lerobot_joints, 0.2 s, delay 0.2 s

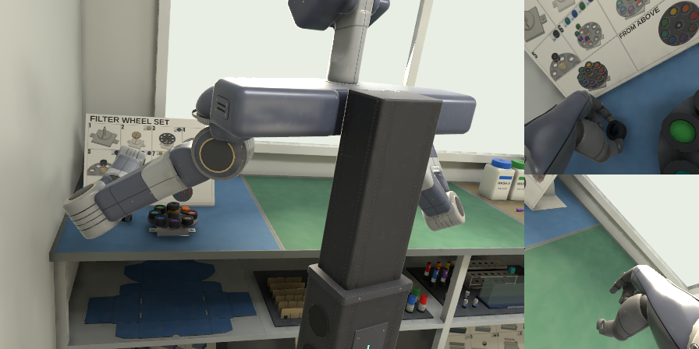R joints 89 53 -46 115 64 -102 -2, 374 -420 217, 0 0 -100, 100 0 0, 32, tips 15 15 125, 15 79 126, 6 44 74, -10 40 66, -21 39 59. L joints 53 57 -82 78 41 -56 27, 602 272 21, 0 0 -100, -100 1 0, 16, tips 15 -24 124, 15 -67 125, 6 -43 72, -10 -40 64, -21 -39 58. Torso joints 611. Base. Camera -666 556 613, 82 -48 -32, -47 -88 11
{"right_j1.pos": 89.1, "right_j2.pos": 53.3, "right_j3.pos": -45.6, "right_j4.pos": 114.8, "right_j5.pos": 63.7, "right_j6.pos": -102.2, "right_j7.pos": -2.0, "right_grip.pos": 33, "right_thumb_x.pos": 15.3, "right_thumb_y.pos": 14.5, "right_thumb_z.pos": 124.6, "right_index_x.pos": 15.0, "right_index_y.pos": 78.8, "right_index_z.pos": 125.7, "right_middle_x.pos": 6.3, "right_middle_y.pos": 43.9, "right_middle_z.pos": 74.1, "right_ring_x.pos": -10.3, "right_ring_y.pos": 40.2, "right_ring_z.pos": 65.6, "right_little_x.pos": -21.5, "right_little_y.pos": 39.0, "right_little_z.pos": 59.2, "left_j1.pos": 52.6, "left_j2.pos": 57.4, "left_j3.pos": -82.0, "left_j4.pos": 78.0, "left_j5.pos": 40.6, "left_j6.pos": -56.2, "left_j7.pos": 27.3, "left_grip.pos": 17, "left_thumb_x.pos": 15.1, "left_thumb_y.pos": -24.4, "left_thumb_z.pos": 124.1, "left_index_x.pos": 15.1, "left_index_y.pos": -67.5, "left_index_z.pos": 125.1, "left_middle_x.pos": 6.1, "left_middle_y.pos": -43.4, "left_middle_z.pos": 72.2, "left_ring_x.pos": -9.7, "left_ring_y.pos": -40.0, "left_ring_z.pos": 64.1, "left_little_x.pos": -21.3, "left_little_y.pos": -39.0, "left_little_z.pos": 57.9, "t1.pos": 610.7, "forward.pos": 0.0, "left.pos": 0.0, "turn_left.pos": 0.0}

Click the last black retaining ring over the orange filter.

{"right_j1.pos": 89.2, "right_j2.pos": 53.2, "right_j3.pos": -45.7, "right_j4.pos": 114.8, "right_j5.pos": 63.6, "right_j6.pos": -102.2, "right_j7.pos": -2.1, "right_grip.pos": 33, "right_thumb_x.pos": 15.2, "right_thumb_y.pos": 14.8, "right_thumb_z.pos": 124.6, "right_index_x.pos": 15.0, "right_index_y.pos": 79.6, "right_index_z.pos": 125.6, "right_middle_x.pos": 6.3, "right_middle_y.pos": 43.9, "right_middle_z.pos": 74.2, "right_ring_x.pos": -10.4, "right_ring_y.pos": 40.1, "right_ring_z.pos": 65.6, "right_little_x.pos": -21.2, "right_little_y.pos": 39.1, "right_little_z.pos": 59.3, "left_j1.pos": 53.1, "left_j2.pos": 63.9, "left_j3.pos": -79.2, "left_j4.pos": 83.7, "left_j5.pos": 49.9, "left_j6.pos": -61.8, "left_j7.pos": 21.5, "left_grip.pos": 1, "left_thumb_x.pos": 16.1, "left_thumb_y.pos": -38.6, "left_thumb_z.pos": 121.3, "left_index_x.pos": 17.3, "left_index_y.pos": -54.2, "left_index_z.pos": 122.2, "left_middle_x.pos": 6.1, "left_middle_y.pos": -43.4, "left_middle_z.pos": 68.4, "left_ring_x.pos": -9.7, "left_ring_y.pos": -39.8, "left_ring_z.pos": 60.3, "left_little_x.pos": -20.1, "left_little_y.pos": -39.9, "left_little_z.pos": 54.4, "t1.pos": 611.3, "forward.pos": -0.1, "left.pos": 0.1, "turn_left.pos": 0.0}
